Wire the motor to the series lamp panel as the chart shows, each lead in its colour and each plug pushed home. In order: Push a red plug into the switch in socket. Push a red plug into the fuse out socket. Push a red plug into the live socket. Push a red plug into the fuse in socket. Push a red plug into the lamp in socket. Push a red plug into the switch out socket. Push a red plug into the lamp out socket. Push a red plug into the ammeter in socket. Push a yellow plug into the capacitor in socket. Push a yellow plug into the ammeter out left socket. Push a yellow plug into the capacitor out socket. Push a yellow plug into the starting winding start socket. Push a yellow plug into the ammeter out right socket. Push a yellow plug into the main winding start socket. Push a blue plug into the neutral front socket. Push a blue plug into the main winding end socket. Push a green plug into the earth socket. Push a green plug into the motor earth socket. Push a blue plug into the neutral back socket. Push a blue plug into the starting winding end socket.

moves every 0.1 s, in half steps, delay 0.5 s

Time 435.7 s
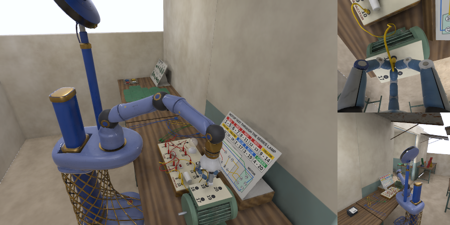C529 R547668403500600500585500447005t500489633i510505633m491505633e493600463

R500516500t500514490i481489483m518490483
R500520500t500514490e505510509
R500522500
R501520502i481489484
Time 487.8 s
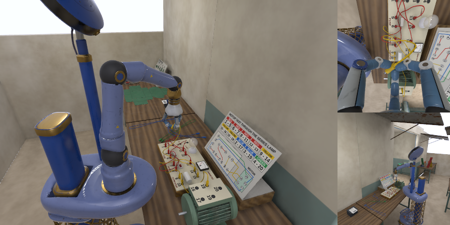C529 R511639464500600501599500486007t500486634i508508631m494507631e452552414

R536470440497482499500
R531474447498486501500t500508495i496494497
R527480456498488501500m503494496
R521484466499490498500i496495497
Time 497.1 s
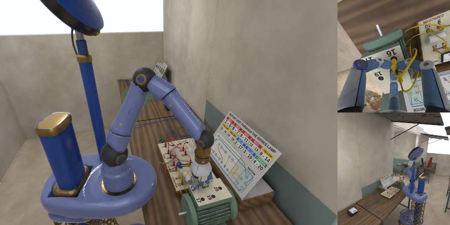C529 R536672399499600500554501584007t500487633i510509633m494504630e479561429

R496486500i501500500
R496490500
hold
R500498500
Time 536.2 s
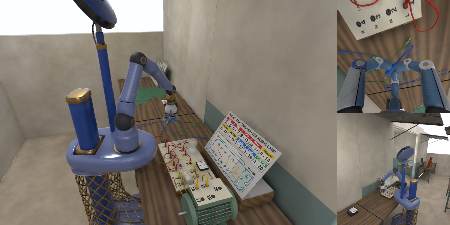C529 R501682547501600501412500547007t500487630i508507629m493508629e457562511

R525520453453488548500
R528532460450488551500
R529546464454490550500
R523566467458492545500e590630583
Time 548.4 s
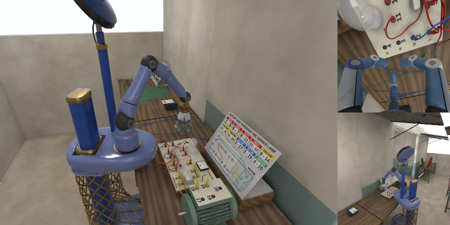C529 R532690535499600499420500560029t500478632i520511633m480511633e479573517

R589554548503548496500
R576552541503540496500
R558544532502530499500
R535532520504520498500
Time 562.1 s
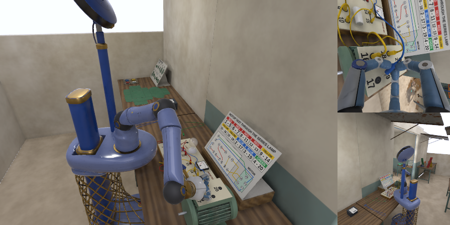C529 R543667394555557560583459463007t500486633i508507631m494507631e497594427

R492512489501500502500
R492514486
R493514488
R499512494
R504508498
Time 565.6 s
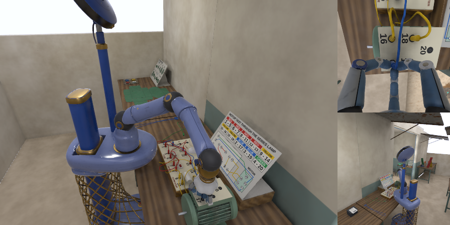C529 R540672385502599513598501478006t500486633i508509632m494504630e510592451

Rt500506496i498491496
Rm502498498
Rt500507496m503499498
Ri497491496
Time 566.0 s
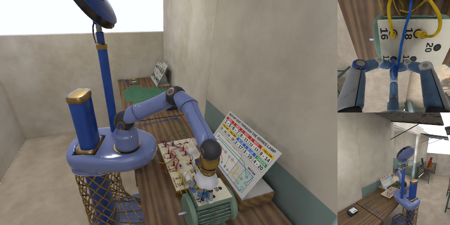C529 R540672383500600500597500478005t500486633i506509631m495503630e510590456

Ri497491495
R500502500
R500504500
hold
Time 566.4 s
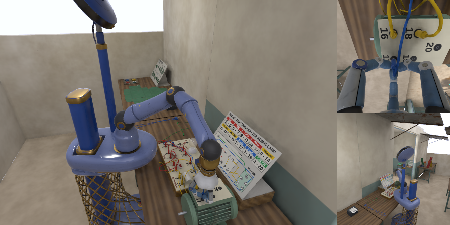C529 R540672383500600500597500478005t500486633i507509631m494503629e510591456

R500506500
hold
Ri498491497
Ri497493497
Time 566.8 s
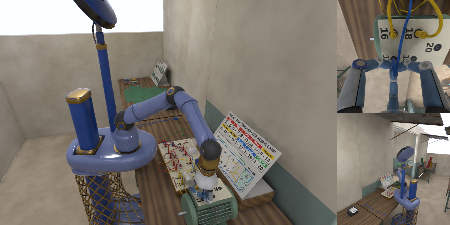C529 R540672383500600500597500478005t500486633i507509631m495503629e510591456

hold
hold
R501502497
hold
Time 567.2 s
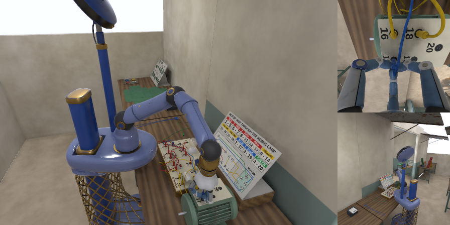C529 R540672383500600500597500478004t500486633i506508630m495502629e510591456

R501502497
R502504499
hold
R502504499
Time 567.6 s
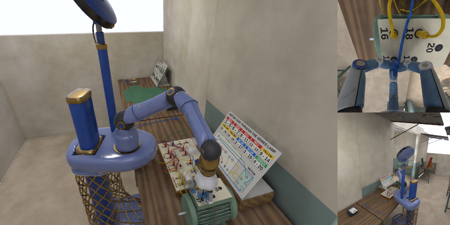C529 R540672383500600500597500478004t500486633i506508630m495502629e510591456

hold
hold
R500502500t500505497i498495498m501500499
R497500499t500502499i499498499m501500500
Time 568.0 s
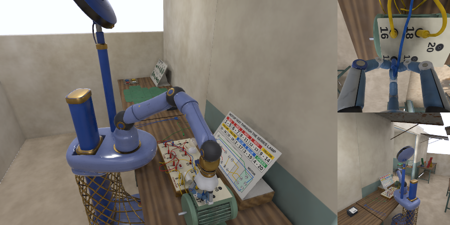C529 R540673383500600500597500478004t500486633i506508631m495502629e511591456

R498496501t500499500i501500500m499500500
R499490503t500498500i501501500m499501500
R498484505t500498500i502501500m498501500
R498480505t500497500i502501500m498502500
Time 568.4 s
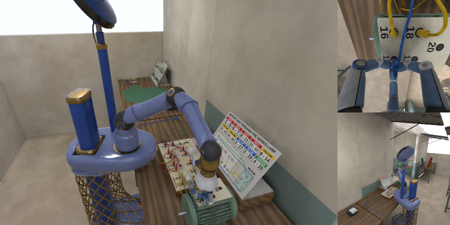C529 R540673383500600500597500478004t500486633i506508631m495502629e511591456

R498482505t500496500i505501500m494504501
R500488504t500498500i506500501m493505502
R499494503m493504502
Ri503499501m496503502e505504504
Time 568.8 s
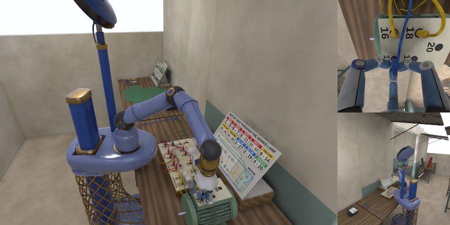C529 R540671383500600500597500478007t500484633i508510631m494503629e510590456

Ri502499501m497502502
hold
R500500500
hold
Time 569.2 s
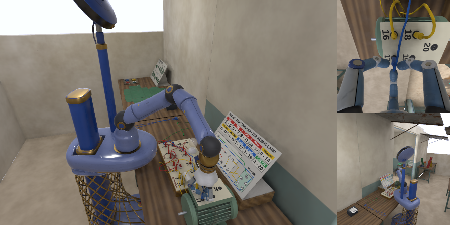C529 R540669384500600500597500478018t500481633i514510632m487507631e509588457

Rt500504499i498499500m502499500
R502498504t500506499i496497500m504498500
R503498505t500505500
R502498504t500504500i496497500m504498500
Rt500504500i496498500m504497500
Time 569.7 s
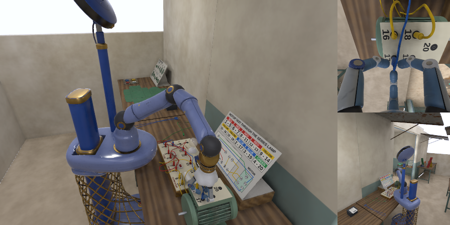C529 R540668384500600500597500478020t500482633i515509632m484509632e510589458

Rt500504500i496498500m504497500
Rt500504500i495498500m504497500
R501500497t500504500i496498500m505498500
R502502495t500499500i500500499m505498500
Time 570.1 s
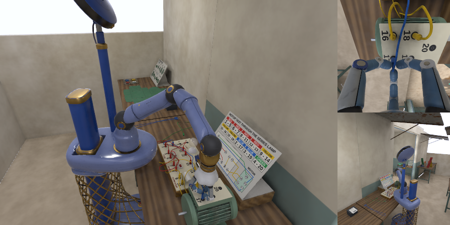C529 R540668385500600500597500478011t500487632i512507633m488507633e510589458

R500508496t500505497i493496495m507496495
R500514500t500511492i486492488m513493488
R500518500t500515489i481490483m517490483
R500522500i481489484
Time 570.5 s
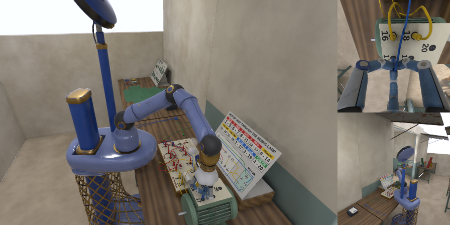C529 R540668385500600500597500478002t500492633i508505633m492504633e510589458

R500522500
R503524501t500514490m517490484
R503524501
hold
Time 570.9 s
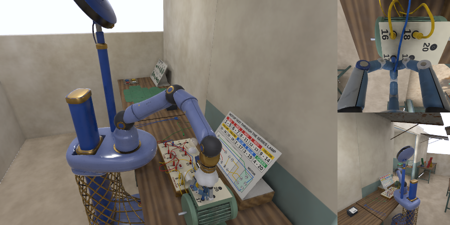C529 R540669384500600500597500478001t500492633i508505633m493504633e510589457

hold
R503510501t500512492i483490487m515491487
R503500501t500502496i494496493m505497493
R503498501t500491500i506504499m492504499
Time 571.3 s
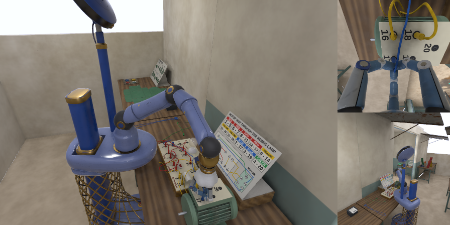C529 R540670384500600500597500478002t500492632i508505632m493504632e510590457

R502496499t500486501i511507500m488507500
R500494500t500487502i513508502m487508502
R500494500t500494501i507504502m493505502
R500490500t500499500m498502501
R500482500
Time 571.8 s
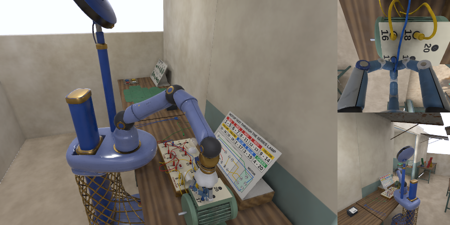C529 R540670384500600500597500478002t500491632i508504632m493504632e510589457

R500468500
R501456502
R499442507e490484510
R499434519500498500500
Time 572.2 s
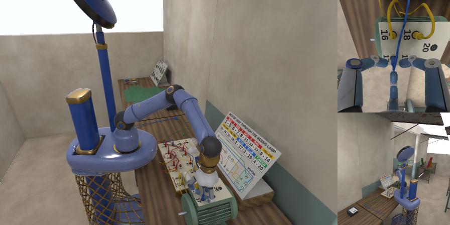C529 R540669384500600500597500478029t500478633i519511633m481511633e510589457

R498436539500496500500
R497442563500494500500
R496458586501492502500
R496478602501492502500e469462582
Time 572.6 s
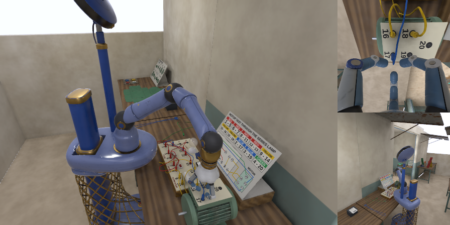C529 R540661385500600500597500478029t500478633i519511633m481512633e508586459

R497500613501490502500e467468588
R497518617501490502500e462474586
R495532618501490502500e460478578
R496538616501490502500e459484572
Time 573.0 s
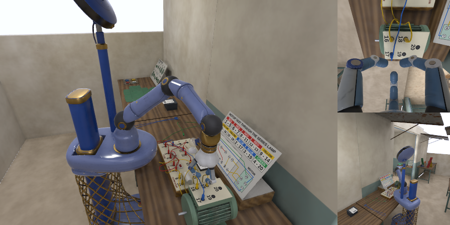C529 R540648395501600499598499481028t500478633i519511633m481512633e502577469

R496540616501490502500e461488566
R496540616501490502500e461492564
R495540614501490502500e461494559
R495540614503490501500e463498554
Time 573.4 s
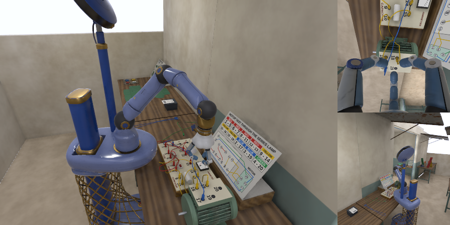C529 R539649419500600499599499488028t500478633i519511633m481512633e493571487

R497540613502490499500e464502551
R497540613500490500500e466506550
R497540613501490502500e469508548
R496540611503490501500e471512547
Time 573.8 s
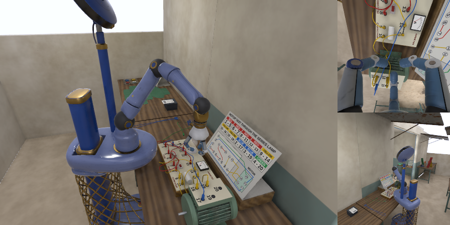C529 R538657440500600499600500494028t500478633i519511633m481512633e487569498

R495540614502490499500e473514546
R495540614502490499500e473516546
R495540614503490501500e476520544
R496540611502490499500e479524541
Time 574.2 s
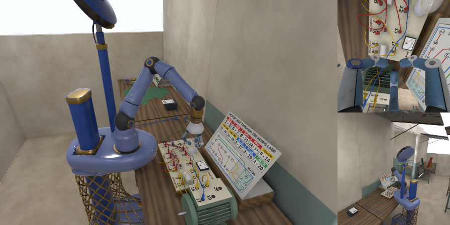C529 R537667468500600499600500503028t500478633i519511633m481512633e477570513

R496540611502490499500e480528543
R497542613502490499500
R498546610500490500500
R497550608502490499500
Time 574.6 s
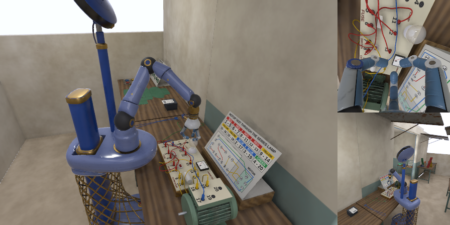C529 R536675492500600499599500510028t500478633i519511633m481512633e471574523

R497554608502490499500e493546542
R497556606502490499500e496552543
R498558603502490499500e498554539
R498558603502490499500e499558537
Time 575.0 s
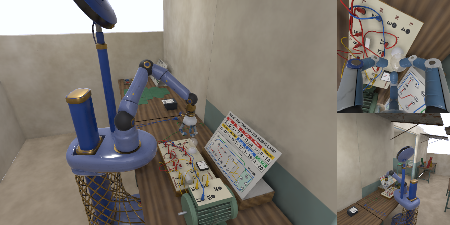C529 R535685516500600499598500517028t500478633i519511633m481512633e467581533

R498558603502492499500e500560534
R498558598504492498500e503560530
R499554582504492500500e506556524
R498546564503494501500e507546517
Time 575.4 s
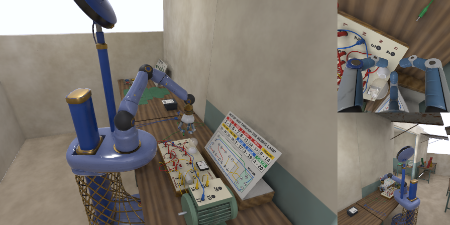C529 R534696539500600499597501524028t500478633i519511633m481512633e466592542

R501532540502496499500
R501518520
R501508506
R503504501
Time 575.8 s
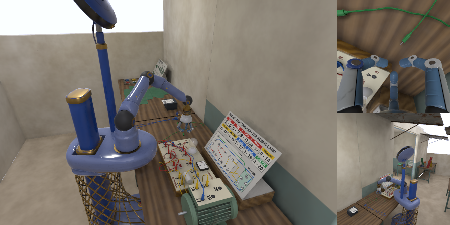C529 R533709561500600499595501531028t500478633i519511633m481512633e466605549

hold
hold
hold
hold
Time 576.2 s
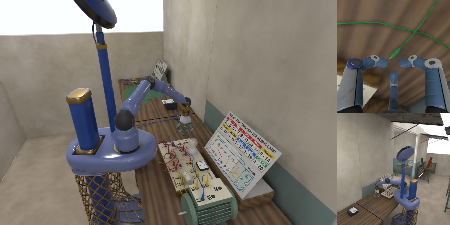C529 R532715569500600499594501533028t500478633i519511633m481512633e467610551

Re519478485
Re541456467
Re551454459
Re550460458
R498498501e550468458
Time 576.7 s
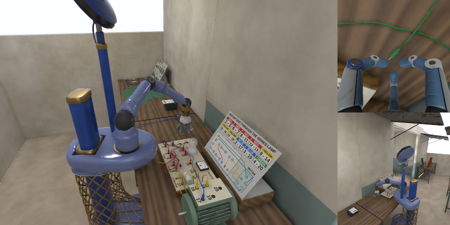C529 R533716569500600500594500533028t500478633i519511633m481512633e467610550

Re547472457
Re548480458
Re547484457
Re540492465
